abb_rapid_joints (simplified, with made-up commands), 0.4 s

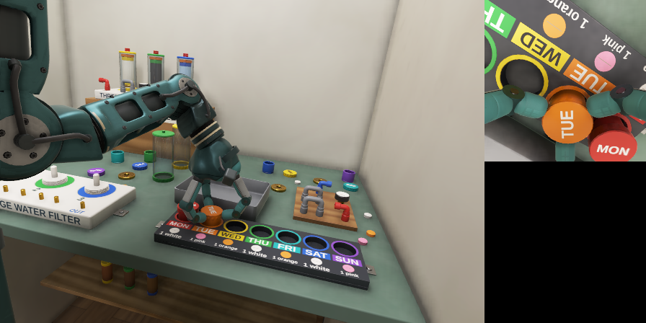R joints 19 -12 116 -38 -86 -116, 294 -151 27, -1 -3 -100, -6 100 -3, 41, tips 0 -26 136, 26 15 135, -26 15 136. Torso joints 785. Base. Camera -192 -297 317, 93 18 -31, 22 -97 9
MoveAbsJ [19.3,-12.4,116.0,-38.1,-86.0,-116.2], v10, fine, tool0;
g_MoveTo 40.6;
Set_thumb [0.0,-26.4,135.9];
Set_index [25.6,14.8,134.8];
Set_middle [-25.8,14.9,135.6];
Set_torso [784.8];
Set_base [0.0,0.0,0.0];

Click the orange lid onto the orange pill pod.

MoveAbsJ [18.5,-11.3,118.0,-38.4,-89.3,-117.2], v40, fine, tool0;
g_MoveTo 45.9;
Set_thumb [0.0,-28.1,134.8];
Set_index [27.4,15.3,135.6];
Set_middle [-27.7,15.4,136.0];
Set_base [0.1,0.0,0.0];
